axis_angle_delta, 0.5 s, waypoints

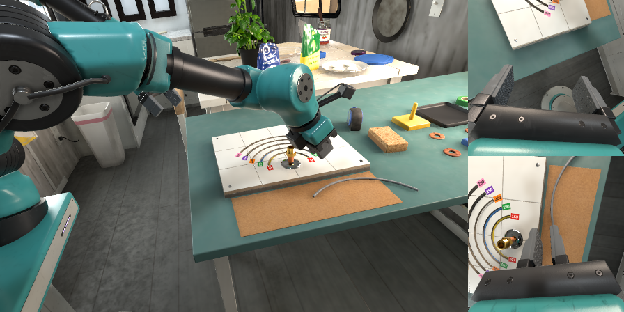R 853 -74 1003, 50 12 -86, 23 -97 0, 16. L 520 254 1049, 51 -46 -73, -56 -82 12, 94. Camera 572 -525 1327, 14 83 -54, 97 -23 -10

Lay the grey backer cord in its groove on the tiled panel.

right position: 10.6 -0.5 -6.7; rotation: 0.00 -0.26 -0.97 26.5
left position: 0.0 0.0 0.0
